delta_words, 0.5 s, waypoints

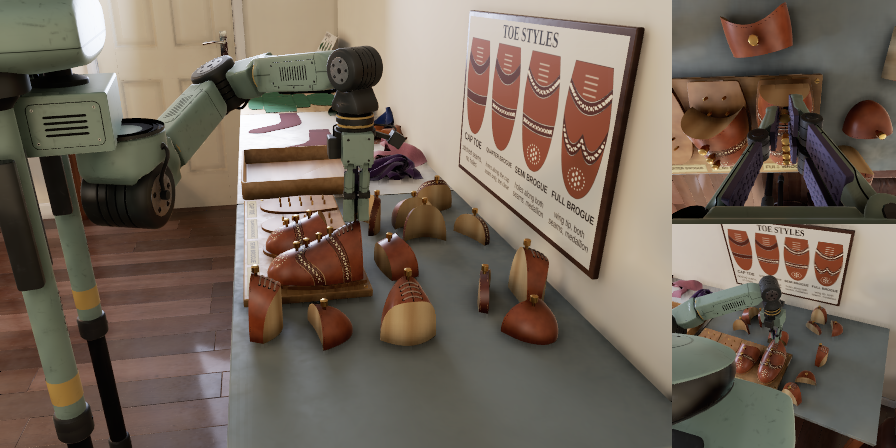R 29 370 943, 0 100 0, 11 0 -99, 9. Base. Camera 1312, -1 39 92, 100 1 0

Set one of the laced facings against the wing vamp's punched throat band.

R up 1 tipaway 0 open 17 B500500500
